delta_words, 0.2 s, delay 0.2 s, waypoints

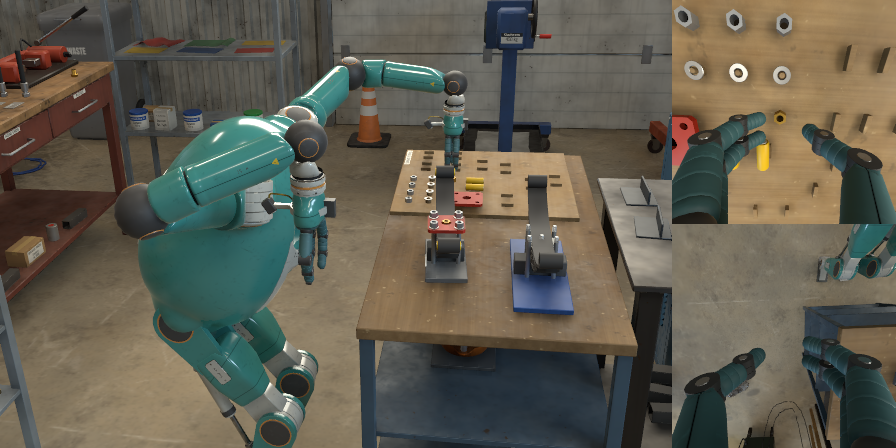R -66 654 1260, 0 100 0, 16 0 99, 40, tips 0 -29 145, 12 28 146, -12 28 146. L 310 815 2215, -1 100 1, 17 -1 99, 40, tips 0 29 145, 12 -28 147, -12 -28 147. Base. Camera 886, -1 41 91, 100 4 0

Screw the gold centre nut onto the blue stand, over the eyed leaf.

R up 1 tipaway 0 open 1t500500500i500500501m500500500 L down 4 tipaway 0 open 1t500500500i500500500m500500500 B500500500
